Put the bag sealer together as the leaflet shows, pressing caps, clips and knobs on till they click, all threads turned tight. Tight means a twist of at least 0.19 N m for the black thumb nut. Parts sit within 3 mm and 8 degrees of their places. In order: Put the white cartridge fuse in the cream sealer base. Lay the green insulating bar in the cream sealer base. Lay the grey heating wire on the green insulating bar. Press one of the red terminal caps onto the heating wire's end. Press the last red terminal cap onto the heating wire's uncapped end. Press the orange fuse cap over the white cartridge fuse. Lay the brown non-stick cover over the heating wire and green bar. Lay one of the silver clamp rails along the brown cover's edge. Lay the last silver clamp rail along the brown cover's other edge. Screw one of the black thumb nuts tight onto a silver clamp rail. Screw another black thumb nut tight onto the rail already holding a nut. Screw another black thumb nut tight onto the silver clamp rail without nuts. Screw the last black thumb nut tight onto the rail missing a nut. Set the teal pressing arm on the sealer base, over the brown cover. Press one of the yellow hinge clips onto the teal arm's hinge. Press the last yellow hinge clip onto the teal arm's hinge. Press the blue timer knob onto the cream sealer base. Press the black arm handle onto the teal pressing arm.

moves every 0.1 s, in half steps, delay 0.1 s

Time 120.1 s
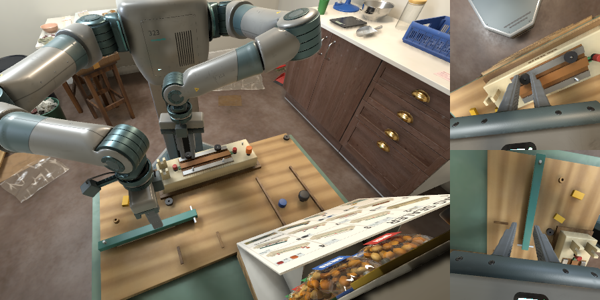C547 R453642317500600500463500593040e372574343 L466649379500600500600500495024e544553398

L502498504500634500500e507514500
L502498504500634500500
L502498504500634500500
L502498504500634500500e507514500
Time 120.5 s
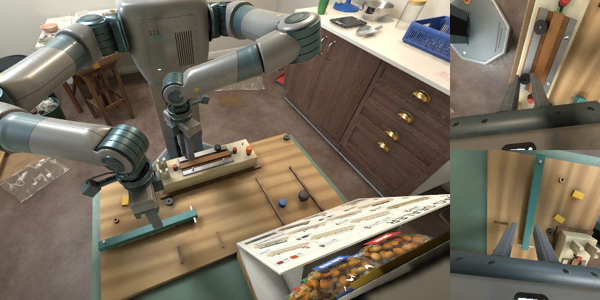C547 R453642317500600500463500593040e372574343 L466649379500600500564500423024e544555398

L502498504500634500500
L503498502500634500500e504508501
L503498502500632500500
L503498502500632500500
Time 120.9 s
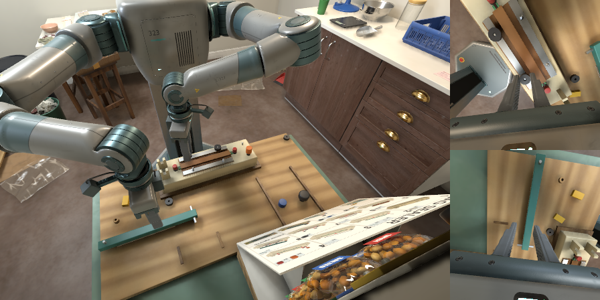C547 R453642317500600500463500593040e372574343 L466649379500600500486500401024e545557398

L503498502500634500500e503510500
L503498502500634500500
L503498502500634500500
L502498501500634500500e504506501
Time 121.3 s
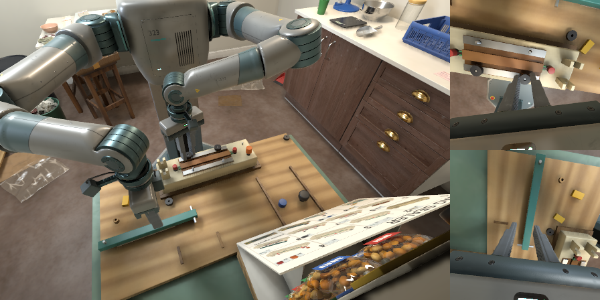C547 R453641317500600500463500593040e372574343 L466649379500600500418500443024e545559398

L502498501498634499500
L502498501498634499500
L502498501500634500500
L502498501500632500500e504506501
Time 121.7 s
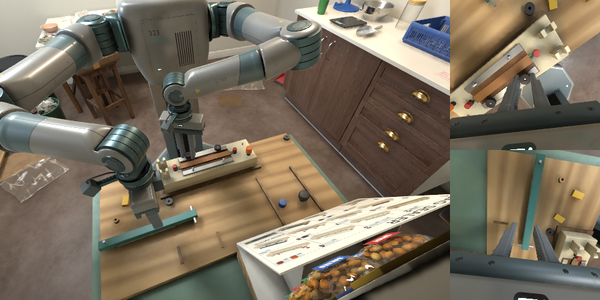C547 R453642317500600500463500593040e372574343 L466650379500600500403500523024e546560398

L502498501500632500500
L502498501498604499500
L502498501500560500511
L502498501500494500500
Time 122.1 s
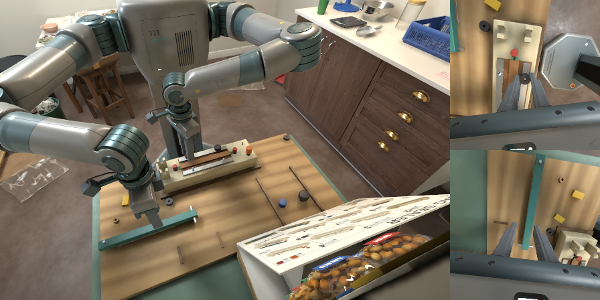C547 R453642317500600500463500593040e372574343 L466650379500600500443500582024e546561398

L500498503500432500500
L499500504498390499500e500494500
L500500503498372499500
L500498503500368500500
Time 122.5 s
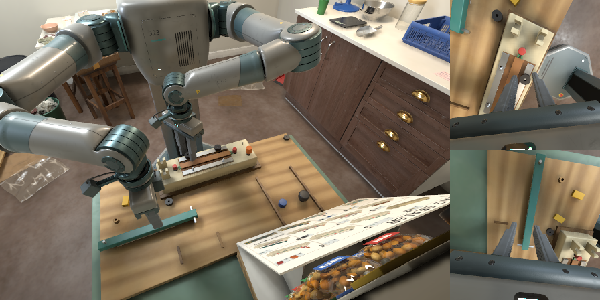C547 R453642317500600500463500593040e372574343 L466650379500600500415500552035e546561398

L500498503499366502500e503492502
L500498503499366502500
L502498501500366500500
L500498503500366500500
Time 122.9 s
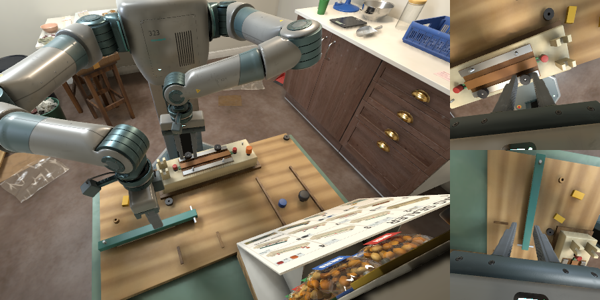C547 R453642317500600500463500593040e372574343 L466650379500600500404499472035e546559398

L500498503500366500500e496492499
L500498503500366500500
L500498503500366500500
L500498503500366500500
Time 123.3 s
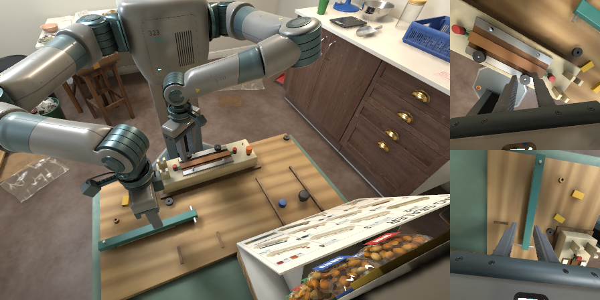C547 R453641317500600500463500593040e372574343 L466650379500600500456500410035e545558398

L500498503500368500500e496494499
L502498501500368500500
L502498501500366500500
L500498503500366500500e502492501
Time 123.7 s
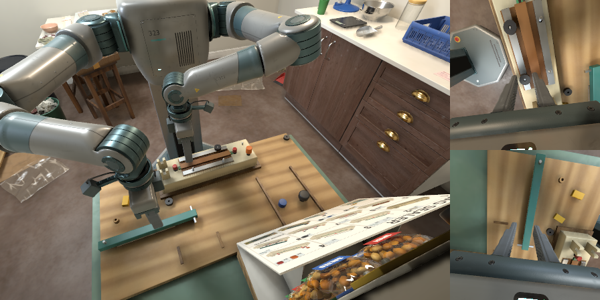C547 R453642317500600500463500593040e372574343 L466650379500600500536499407035e545557398

L502498504502366501500
L502498504500366500500e497490500
L500500503500366500500
L500498503500368500500e497488500
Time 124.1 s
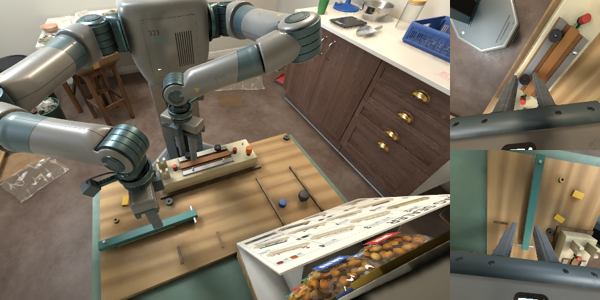C547 R453641317500600500463500593040e372574343 L466650379500600500593500465035e544555398

L500498503499368502500
L502498501499366502500
L500498503500366500500e497490500
L500498503500366500500
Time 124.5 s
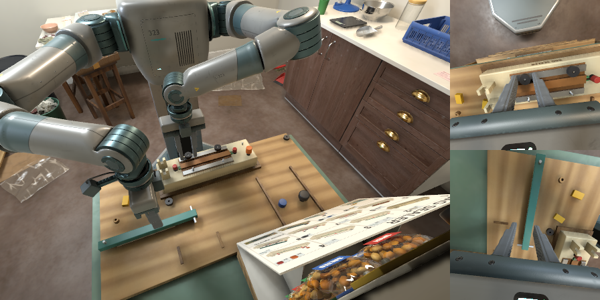C547 R453642317500600500463500593040e372574343 L466650379500600500589500545035e543553398

L500498503500388500500
L500498503499430502500
hold
hold
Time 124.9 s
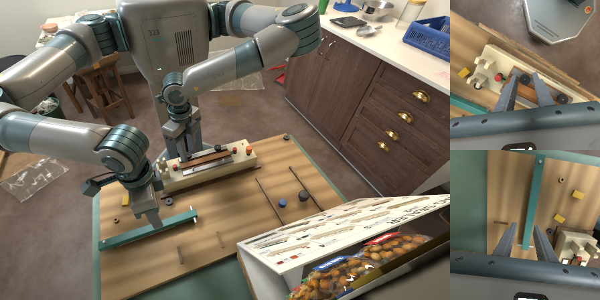C547 R453642317500600500463500593040e372574343 L466650379500600500548500588035e543551398

L500498503500500500500
hold
L500498503500522500465
L500500503500564500500e503506500
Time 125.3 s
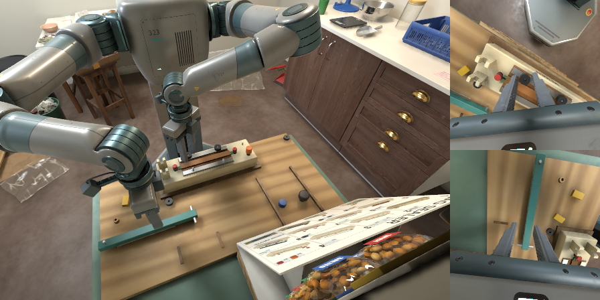C547 R453642317500600500463500593040e372574343 L466649379500600500547500588035e543551398

L500500503500604500500
L500500503500626500500
L500500503500632500500e506516499
L500500503500634500500
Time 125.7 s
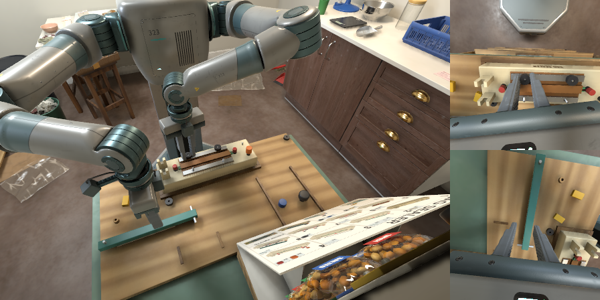C547 R453642317500600500463500593040e372574343 L466650379500600500590500544024e543552398

L500500503500634500500
L500500503500634500500e506516499
L500500503500634500500
L500500503498634499500
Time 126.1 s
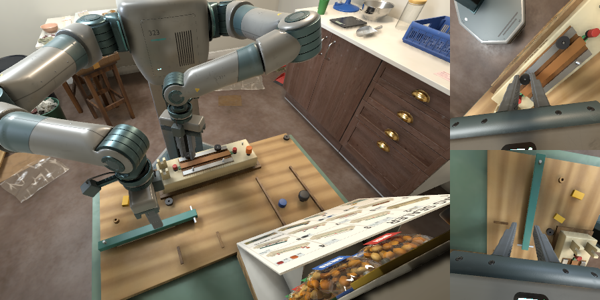C547 R453642317500600500463500593040e372574343 L466650379500600500593500463024e544555398

L500500503498634499500e507512500
L500500503500634500500
L500500503500634500500
L500500503500634500500e503508500
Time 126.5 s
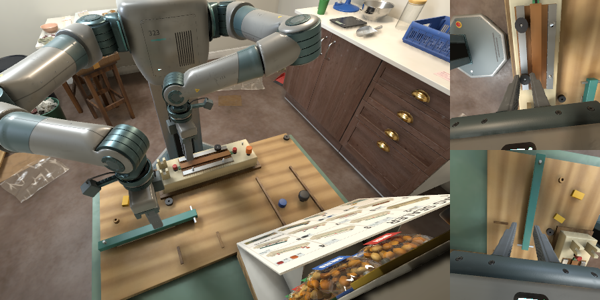C547 R453642317500600500463500593040e372574343 L466650379500600500535500406024e545557398

L500500503499634502500
L500500503499634502500
L500500503500634500500
L500500503500634500500e503510500
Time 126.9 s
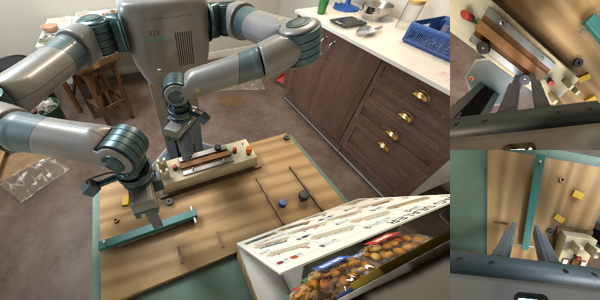C547 R453642317500600500463500593040e372574343 L466650379500600500455500411024e545558398

L500500503500634500500
L500500503500632500500
L502500501500634500500e503510500
L502500501500634500500
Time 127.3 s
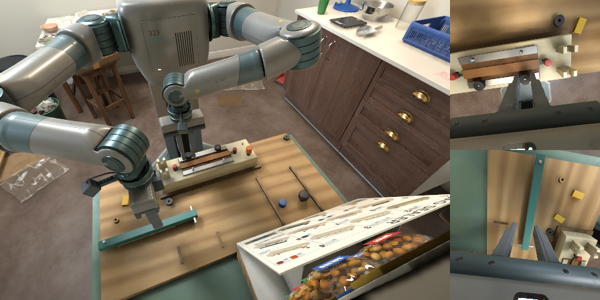C547 R453642317500600500463500593040e372574343 L466650379500600500404500473024e545560398

L500500503500634500500
L500500503499634502500e506506502
L500500503499634502500
L500500503499620502500
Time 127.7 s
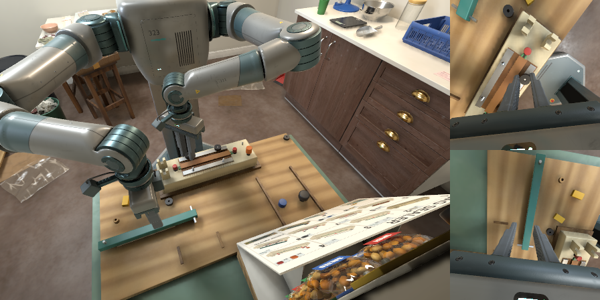C547 R453642317500600500463500593040e372574343 L466650379500600500415500553024e546561398

L500500503500578500500
L500500503500522500511
L500500503500454500500
L500498503500404500500e502494501
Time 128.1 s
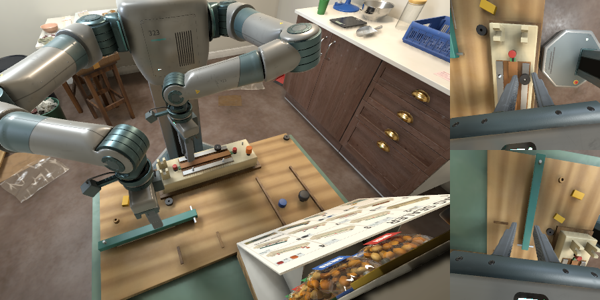C547 R453642317500600500463500593040e372574343 L466650379500600500443500582035e546561398

L502498501500376500500
L502498501500368500500
L500498503500366500500
L500498503500366500500e502492501
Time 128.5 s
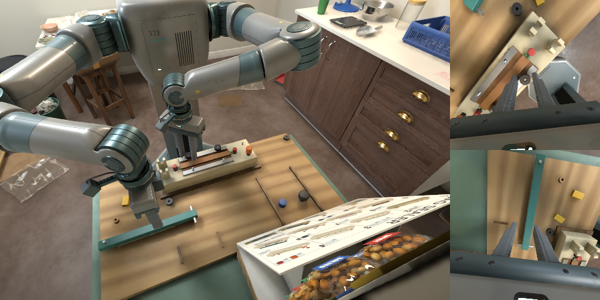C547 R453641317500600500463500593040e372574343 L466650379500600500402500522035e546561398

L500498503500366500500
L502498501498366499500
L500498503500366500500
L502498504500368500500e502496501
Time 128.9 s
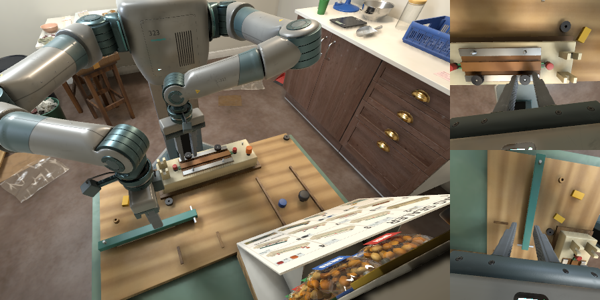C547 R453641317500600500463500593040e372574343 L466650379500600500418500442035e545559398

L502498504500368500500
L500498503500366500500
L500498503500366500500e496494499
L500498503500366500500
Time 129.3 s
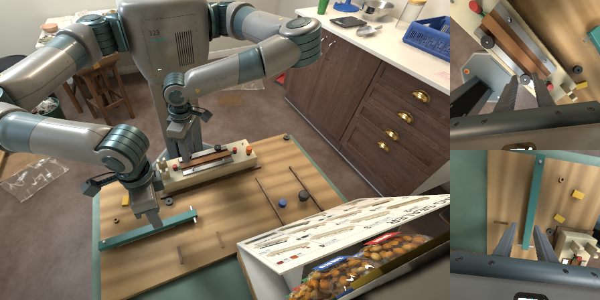C547 R453642317500600500463500593040e372574343 L466650379500600500488500401035e545558398

L502498501500366500500
L500498503500366500500e497490500
L500498503500366500500
L500498503500368500500
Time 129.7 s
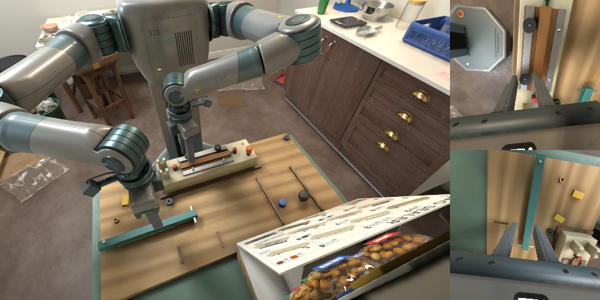C547 R453642317500600500463500593040e372574343 L466650379500600500565500424035e545556398

L500498503500368500500
L502498501500366500500e497490500
L500498503500366500500
L500498503499366502500
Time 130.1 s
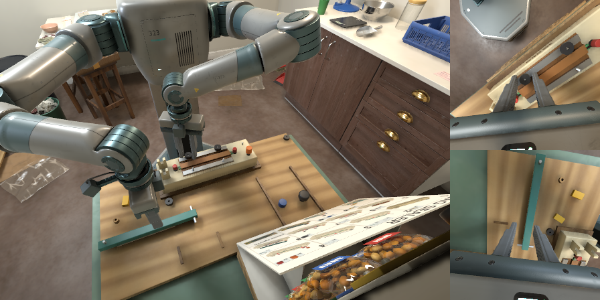C547 R453642317500600500463500593040e372574343 L466650379500600500600500497035e544555398

L500498503499366502500
L503500502499366502500e499490502
L503500502500374500500
L500498503500414500500
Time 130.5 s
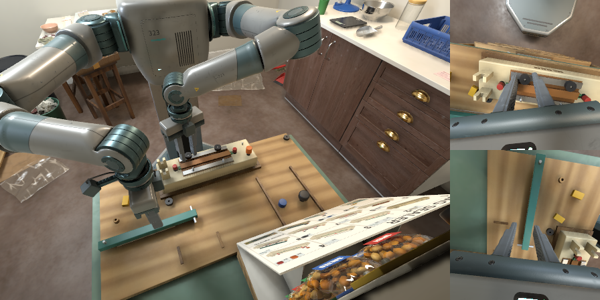C547 R453641317500600500463500593040e372574343 L466650379500600500570500572035e543552398

L499498502500464500465
L500498503500534500500
L500498503500588500500
L500498503500622500500e507514500
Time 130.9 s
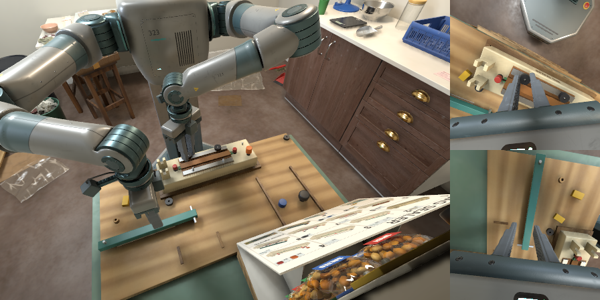C547 R453642317500600500463500593040e372574343 L466650379500600500560500580023e543551398

L500498503500632500500
L500498503500634500500
L500498503500634500500e507514500
L502498504500632500500
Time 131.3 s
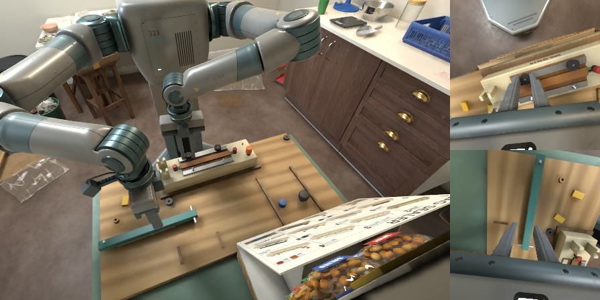C547 R453642317500600500463500593040e372574343 L466650379500600500599500512023e544554398

L502498504500632500500
L502498504500634500500e507514500
L502498504500634500500
L502498504500634500500e503508500
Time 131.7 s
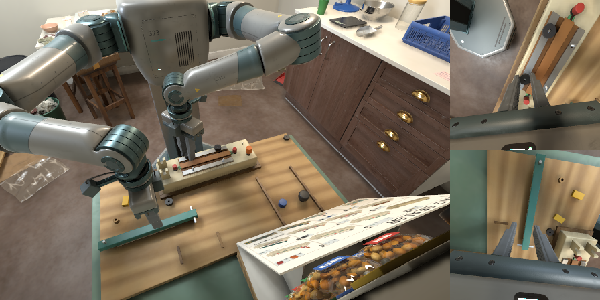C547 R453641317500600500463500593040e372574343 L466650379500600499576500435023e545556398

L502498504500634500500
L502498504500634500500
L503498502500634500500
L503498502501634498500e503508500
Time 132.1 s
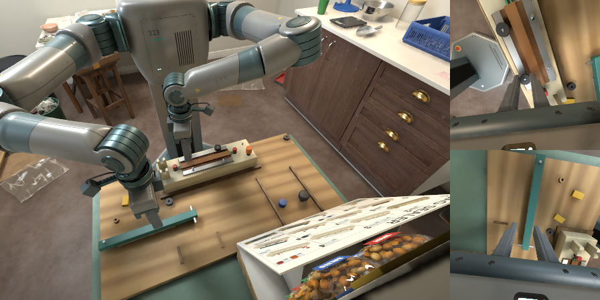C547 R453642317500600500463500593040e372574343 L466650379499600500503500400023e545558398

L503498502500634497500
L503498502498632499500
L502498501498632499500e503510500
L502498501500634500500
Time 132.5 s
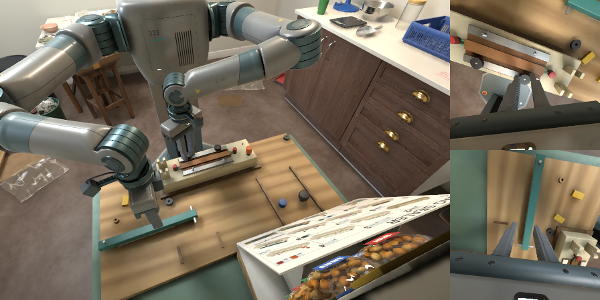C547 R453642317500600500463500593040e372574343 L466650379500600500428500430023e546559398

L502498501500634500500e498506499
L502498501498634499500
L502498501498634499500
L502498501498634499500e504504501
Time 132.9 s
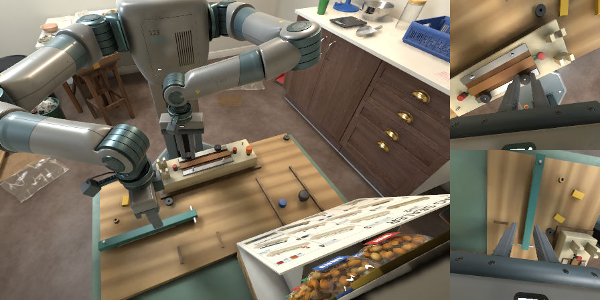C547 R453642317500600500463500593040e372574343 L466650379500600500400500506023e546560398

L502498501498634499500
L502498501498630499500
L502498501500596500500
L502498501500552500500
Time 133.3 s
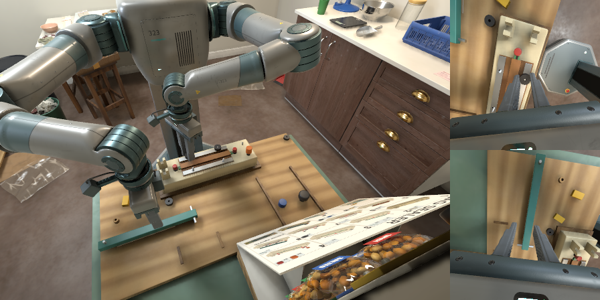C547 R453642317500600500463500593040e372574343 L466650379500600500436500577023e546561398

hold
hold
hold
L500498503500452500512e502492501
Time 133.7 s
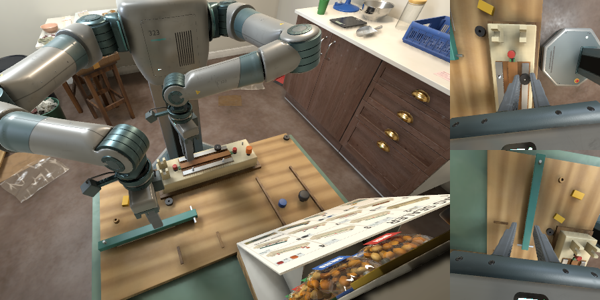C547 R453641317500600500463500593040e372574343 L466650379500600500448500585023e546562398

L500498503500406500500
L500498503500374500500
L500498503500368500500
L500498503500366500500e502494501
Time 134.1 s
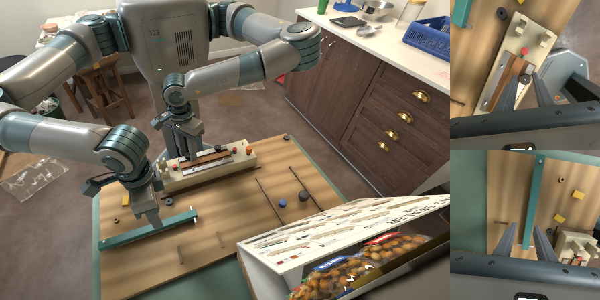C547 R453642317500600500463500593040e372574343 L466650379500600500411500545035e546561398

L500498503500366500500
L500498503498366499500
L500498503498368499500
L500500503500368500500e500496500
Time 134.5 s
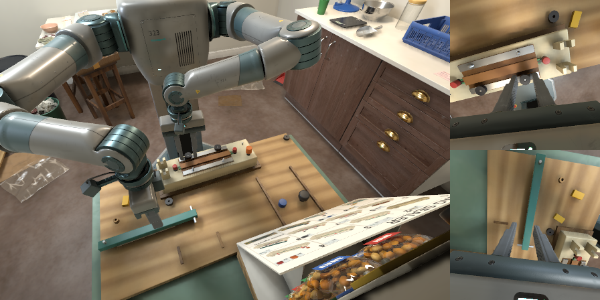C547 R453642317500600500463500593040e372574343 L466650379500600500407500464035e546560398

L502500504500366500500
L502498504500366500500
L500498503500366500500e502494501
L500498503500366500500
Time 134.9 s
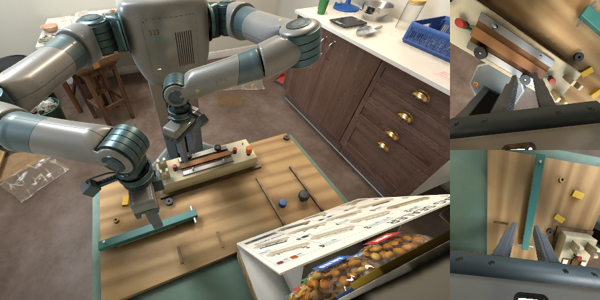C547 R453642317500600500463500593040e372574343 L466650379500600500463500407035e545559398

L502498501500366500500
L500498503500366500500e502494501
L500498503500368500500
L500498503500368500500
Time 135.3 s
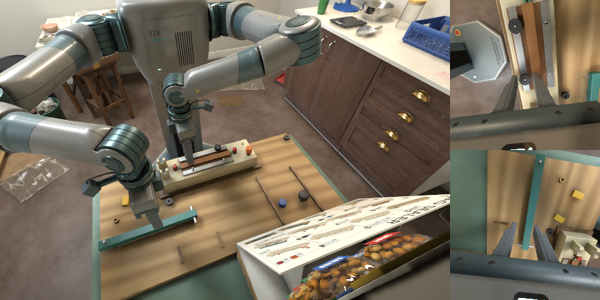C547 R453642317500600500463500593040e372574343 L466650379500600500544500410035e545557398

L500498503500366500500e496494499
L502498501500366500500
L500498503499366502500e499490502
L500498503499366502500
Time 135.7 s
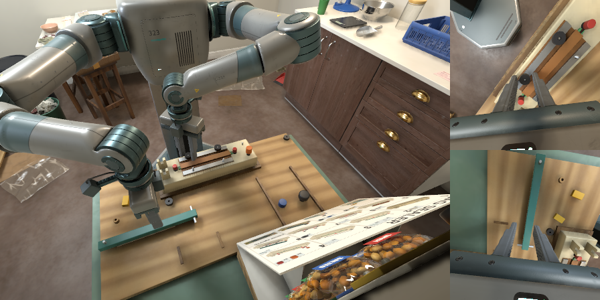C547 R453641317500600500463500593040e372574343 L466650379500600500596500472035e544555398

L500498503500366500500
L500498503502366501500e497490500
L502498501500368500500
L502498501500370500500
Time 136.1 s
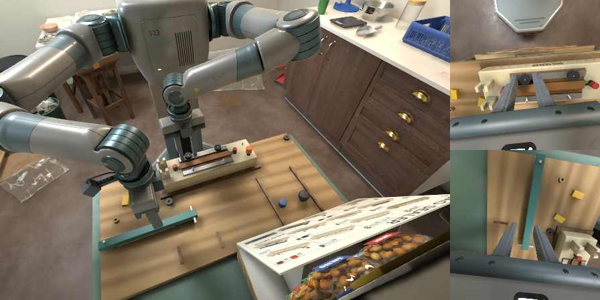C547 R453641317500600500463500593040e372574343 L466650379500600500585500552035e543554398

L502500504500404500500
L500498503499452502465
L500498503499522502500
L500498503500582500500e503508500
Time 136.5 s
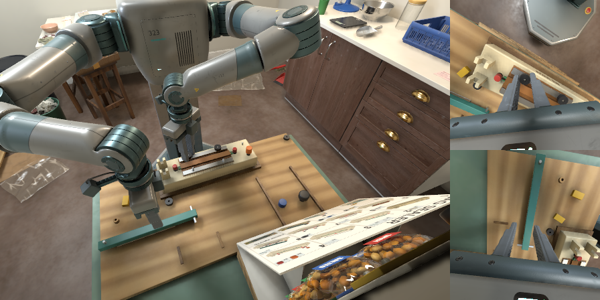C547 R453642317500600500463500593040e372574343 L466650379500600500549500587024e543552398

L500498503500620500500
L500498503499634502500
L500498503500636500500e506516499
L500498503500638500500
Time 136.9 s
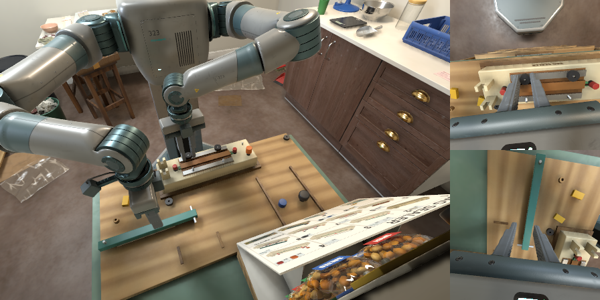C547 R453642317500600500463500593040e372574343 L466650379500600500594500534024e543554398

L502498504500638500500e503510500
L502498504500638500500
L502498504500638500500
L502498504500638500500e509510501
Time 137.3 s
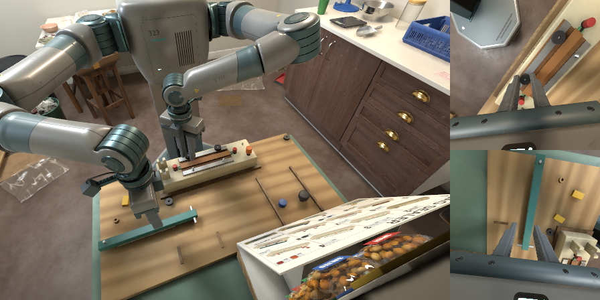C547 R453642317500600500463500593040e372574343 L466650379500600500587500451024e544555398

L502498504500638500500
L502498504500638500500
L502498504500638500500e503512500
L503498502500638500500
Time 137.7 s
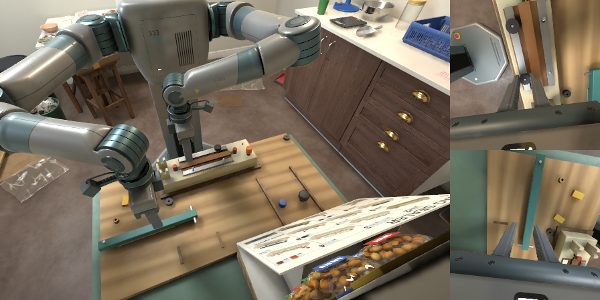C547 R453642317500600500463500593040e372574343 L466650379500600500520500402024e545557398

L503496502500638500500
L503496502500638500500e504510501
L503496502500638500500
L502496501500636500500
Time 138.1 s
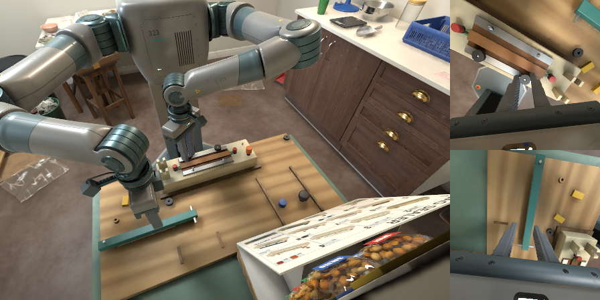C547 R453642317500600500463500593040e372574343 L466650379500600500439500421024e545559398

L502496501500636500500e504506501
L502496501500638500500
L502496501498638499500
L502496501498638499500e504506501
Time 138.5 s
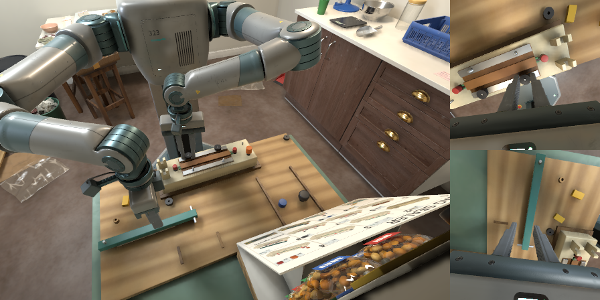C547 R453642317500600500463500593040e372574343 L466650379500600500400500494024e546560398

L502496501498638499500
L502496501498636499500
L500496503500602500500e500502500
L502498504500554500500
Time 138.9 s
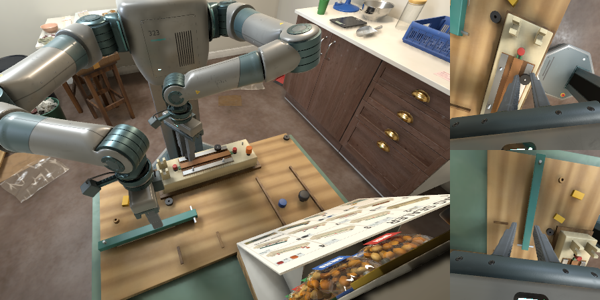C547 R453642317500600500463500593040e372574343 L466650379500600500428500570023e546562398

hold
hold
hold
L500498503500542500500
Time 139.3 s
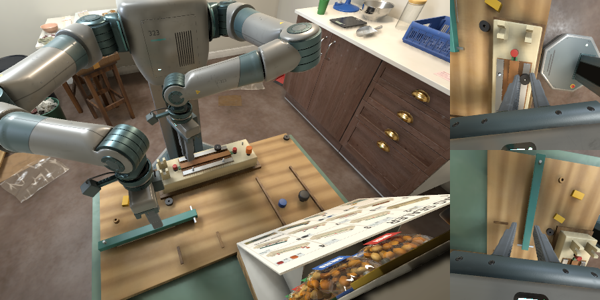C547 R453642317500600500463500593040e372574343 L466650379500600500438500579023e546561398

L500498503500574500500
L500498503500570500500
hold
hold
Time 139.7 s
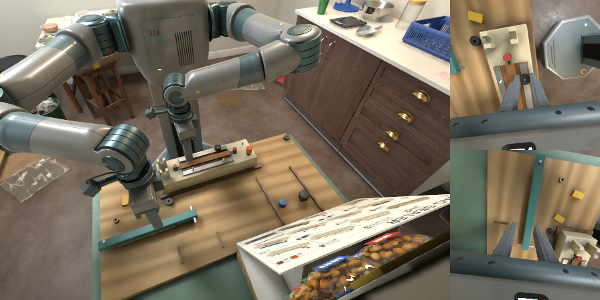C547 R453642317500600500463500593040e372574343 L466650379500600500466500594023e546562398

hold
hold
L500498503500504500513
hold
hold
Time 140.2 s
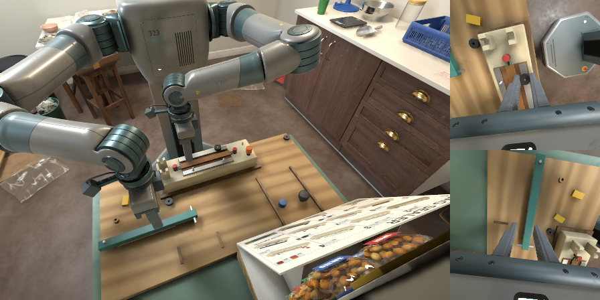C547 R453642317500600500463500593040e372574343 L466650379500600500469500595034e546562398

hold
L503490502
L503476502
L514466508500490500504
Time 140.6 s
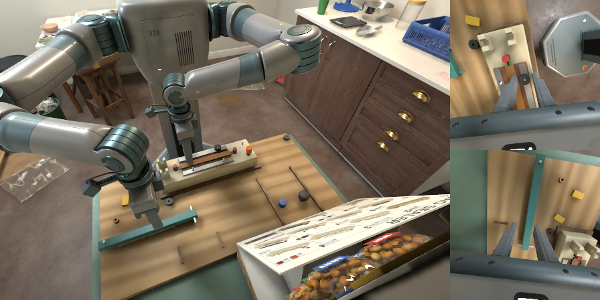C547 R453642317500600500463500593040e372574343 L466650379500600500470500595036e546562398

L534464517500468500500e534472521
R500500510500494500500 L565470529500440500500e559472537
R501502523500488500500 L593478541500412500500e586472556
R501508540500466500500 L616486550500392500500
